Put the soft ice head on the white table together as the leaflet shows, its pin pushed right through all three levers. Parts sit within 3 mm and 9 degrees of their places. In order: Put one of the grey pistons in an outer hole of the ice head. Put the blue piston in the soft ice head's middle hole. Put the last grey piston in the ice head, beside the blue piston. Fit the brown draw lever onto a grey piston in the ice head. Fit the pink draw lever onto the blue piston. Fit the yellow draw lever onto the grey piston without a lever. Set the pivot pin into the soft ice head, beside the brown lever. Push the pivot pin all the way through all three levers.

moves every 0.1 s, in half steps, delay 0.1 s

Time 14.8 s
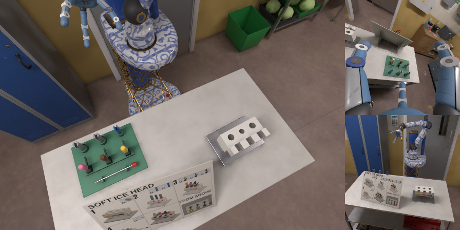C566 R440602362520538410402503480142t500418647i571541647m429541647e491574465

B527534500
B519524500
B509511500
hold
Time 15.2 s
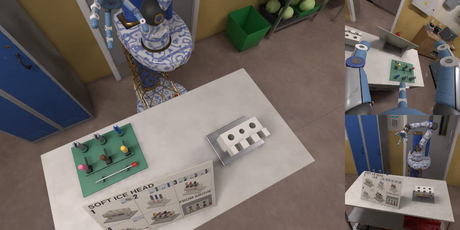C566 R457602360520538410402502480142t500418647i571541647m429541647e510574464

hold
hold
hold
hold
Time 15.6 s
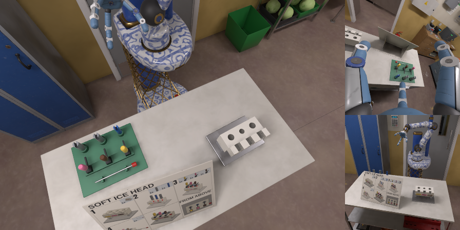C566 R457602360520538410402502480142t500418647i571541647m429541647e510574463

hold
hold
R503502488
R507504474502500502500
